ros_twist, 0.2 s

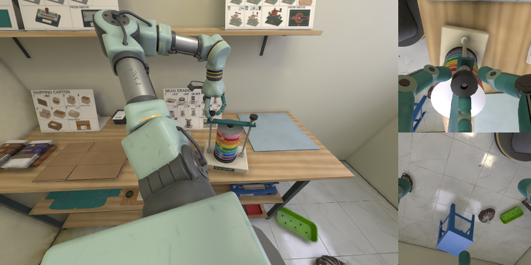R 281 -518 321, 0 0 -100, 42 91 0, 140, tips 0 -79 146, 67 39 146, -68 39 147. L 244 557 324, 0 0 -100, -23 97 0, 38, tips 0 27 146, 23 -14 146, -24 -13 147. Base. Head 74 41. Camera 46 81 647, 21 73 -66, 96 -28 0

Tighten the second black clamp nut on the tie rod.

right_twist: {linear: {x: 0.000, y: 0.000, z: 0.000}, angular: {x: 0.00, y: 0.00, z: 0.00}}
right_gripper: {position: 0.140}
right_thumb: {thumb_x: 0.000, thumb_y: 0.000, thumb_z: 0.000}
right_index: {index_x: 0.000, index_y: 0.000, index_z: 0.000}
right_middle: {middle_x: 0.000, middle_y: 0.000, middle_z: 0.000}
left_twist: {linear: {x: -0.001, y: -0.002, z: -0.001}, angular: {x: 0.00, y: 0.01, z: 2.10}}
left_gripper: {position: 0.038}
left_thumb: {thumb_x: 0.000, thumb_y: 0.000, thumb_z: 0.000}
left_index: {index_x: 0.000, index_y: 0.000, index_z: 0.000}
left_middle: {middle_x: 0.000, middle_y: 0.000, middle_z: 0.000}
cmd_vel: {linear: {x: 0.000, y: 0.000}, angular: {z: 0.00}}
head: {pan: 0.00, tilt: 0.00}
